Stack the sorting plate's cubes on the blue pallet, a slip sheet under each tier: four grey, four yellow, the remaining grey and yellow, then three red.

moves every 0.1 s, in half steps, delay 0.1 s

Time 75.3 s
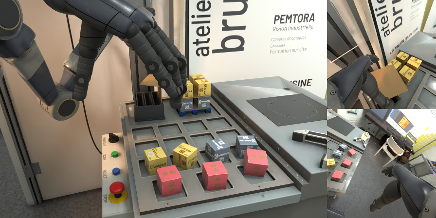C527 R487528322500600499600500496096t515488623i521606624m504606625r487607622l472604602e414528351 L490566472536593491476500403096t514526615i521380616m504380617r487379613l472383593e419575420

L476526509506500525500
L480524506
L486514503501502503500e486504496
hold
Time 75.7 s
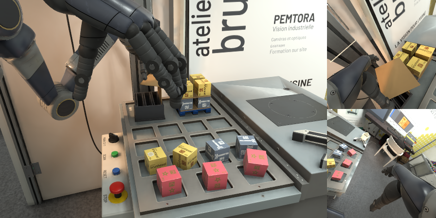C527 R487528322500600499600500496096t515488623i521606624m504606625r487607622l472604602e414528351 L485573474521598494476500403096t515526615i521380616m504380617r487379613l472383593e419575420

hold
hold
L504518498
L507536497501498498500t500499500i500501500r500501501l500501501
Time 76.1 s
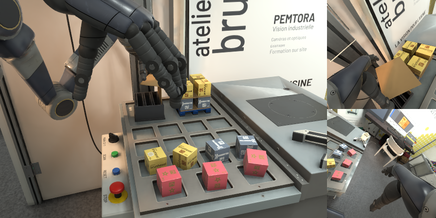C527 R487528322500600499600500496096t515488623i521606624m504606625r487607622l472604602e414528351 L485573474521598495475500403096t515526615i521380616m504380617r487379613l472383593e418575421

L505542496t500495502i500503501m500501500
L503536495t500498501i500503502m500503502r500504502l500504503
L502522497t500491506i500510507m500511508r500506504l500505504
Li500508506m500508506r500504503l500503503
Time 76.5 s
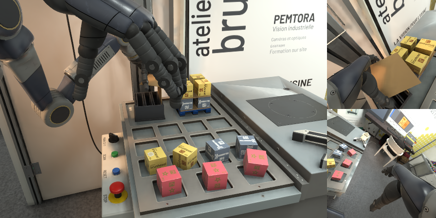C527 R487528322500600499600500496096t515488623i521606624m504606625r487607622l472604602e414528351 L487582474522598495476500403096t515523617i521383617m504382618r487382615l472386595e416578415

L498500499t500498500i500500499m500499498r500504502l500503502
Lt500496500i500501499m500496496
Lt500497500l500501501
L498496499t500495502i500504502m500501501r500502502l500502502
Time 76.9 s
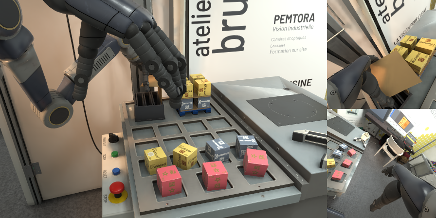C527 R487528322500600499600500496096t515488623i521606624m504606625r487607622l472604602e414528351 L487583474522598495476500403096t515519619i521385618m504384619r487387618l472390598e416578414

L498490499t500495502i499505502m500502501r500503502
L498482499t500494502i499505502m500502501
L498470499t500492502i500505502m500503501
L499462497m500502501
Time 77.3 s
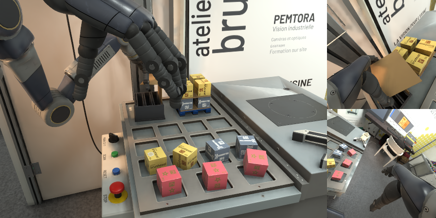C527 R487528322500600499600500496096t515488623i521606624m504606625r487607622l472604602e414528351 L487580474522598495476500403096t515518619i521387619m504386620r487388619l472392600e416578415

L505458499502500501500i500505502
L519458504502502504500t499495502i500507503
L550464514502510508500t498496501r501503501e536458557
L577472519503522514500e546446563
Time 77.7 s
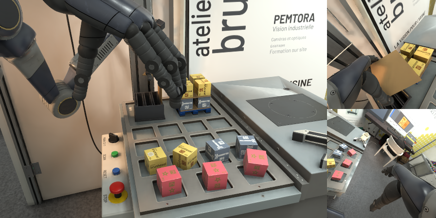C527 R487528322500600499600500496096t515488623i521606624m504606625r487607622l472604602e414528351 L490572475519598496475501403096t516516620i521386619m504388621r487387619l472392600e420574422

L577482519505536515500e540452550
L565492516505546510500e526464534
L549498511506550506500e514472527
L540498508504552505500
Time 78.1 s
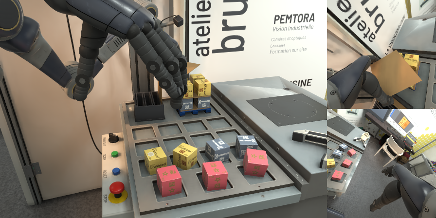C527 R487528322500600499600500496096t515488623i521606624m504606625r487607622l472604602e414528351 L506569479508600495448500415096t515516620i521386619m504388621r488388619l472392600e429563433

L534500509505554503500
L533502508503554502500
L528502508503552502500
L526502507504552500500
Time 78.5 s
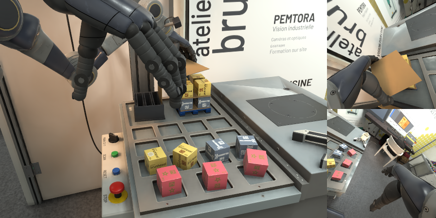C527 R487528322500600499600500496096t515488623i521606624m504606625r487607622l472604602e414528351 L514569481502600495418499443096t515516620i521386619m504388621r488388619l472392600e431557438

L525506506505548499500
L523508505504542500500
L520514502503530499500
L515520502503518499500
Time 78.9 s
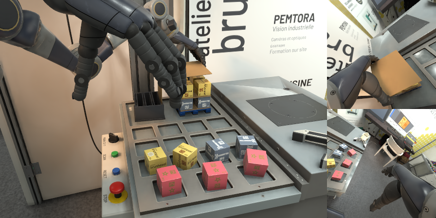C527 R487528322500600499600500496096t515488623i521606624m504606625r487607622l472604602e414528351 L520571483500600498403499474096t515516620i521386619m504388621r488388619l472392600e434552441

L507514500t498497501i500508503r500503501
L501502498
hold
hold
L496508500503500502500
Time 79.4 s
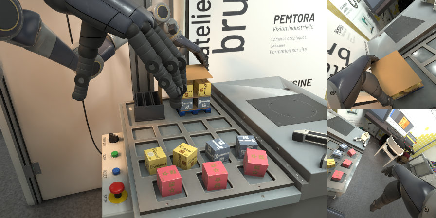C527 R487528322500600499600500496096t515488623i521606624m504606625r487607622l472604602e414528351 L522574483500600499402500479096t515517620i521386619m504388621r488388619l472392600e436551441

L493520500507502504500t500497501i500506502r500501501
L493518500507502504500t500499500i500502501r500501500
L496508500t500501499i500499499m500499499r500499500l500499499
L498502499t500502498i500498498m500497498r500498498l500498498
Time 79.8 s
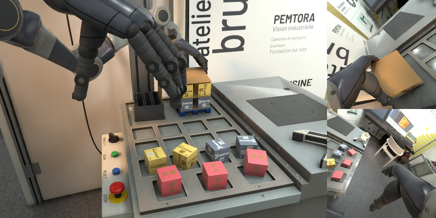C527 R487528322500600499600500496096t515488623i521606624m504606625r487607622l472604602e414528351 L521578483498600503402498480096t515517620i522386619m504388621r488387619l472392600e435552440

L498502499t500503498i500497497m500496497r500497498l500496497
Lt499503499i500497498m500498499
L498494496t497503499i500499500m500499500r500496497l500496497
L498476492t500503499m500498500l500495496
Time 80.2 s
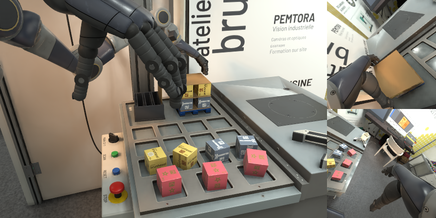C527 R487528322500600499600500496096t515488623i521606624m504606625r487607622l472604602e414528351 L521578484497600503402498480096t515521618i522383616m504384618r488385617l472388597e435553440

L500462481t500499501i499501502m500501503r500504503l500504503
L507468450500498500500t502488506i499509506m500510506r500511507l500511508e499504497
L512486418t501488506i500512507m500512506r500511506e495520485
L511502404498496499500i500514506m500513503r500513503l500509506
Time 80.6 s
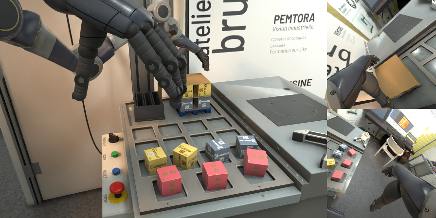C527 R487528322500600499600500496096t515488623i521606624m504606625r487607622l472604602e414528351 L522573478498600503402498479096t514519619i521385619m504386622r487387619l472391599e435553440

L514514401498494499500t500492502i500513503m500511501r500512501l500509505
L512520402498494499500t500492502i500509502m500513501r500513500l500508504
L512520402498496499500t500493501i500511500m500513500r500512500l501509504
L512520402498496499500t500497500i500512500m500512500r500512500l501510503
